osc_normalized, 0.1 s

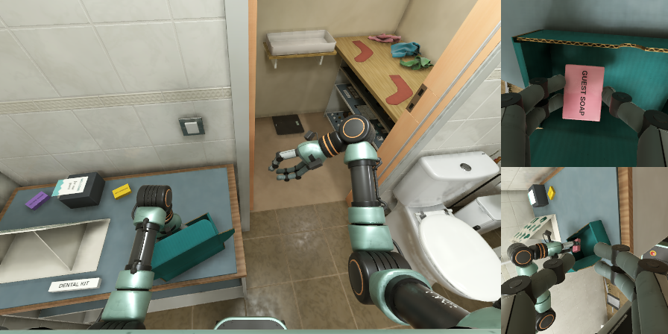R 524 -81 307, 0 75 -66, -1 -66 -75, 21, tips 0 -19 146, 12 18 147, -12 19 147. L 387 257 86, -17 3 -98, 50 -86 -11, 37, tips 0 26 146, 12 -28 147, -12 -29 147. Base. Head 0 52. Camera 129 0 833, 61 0 -79, 0 -100 0

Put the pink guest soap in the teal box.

[0.000, 0.000, 0.000, 0.000, 0.000, 0.000, 0.66, 0.000, 0.000, 0.000, 0.000, 0.000, 0.000, 0.000, 0.000, 0.000, -0.004, 0.002, -0.068, 0.000, 0.000, 0.000, 0.64, 0.000, 0.000, 0.000, 0.000, 0.000, 0.000, 0.000, 0.000, 0.000, 0.000, 0.000, 0.000, 0.000, 0.000]
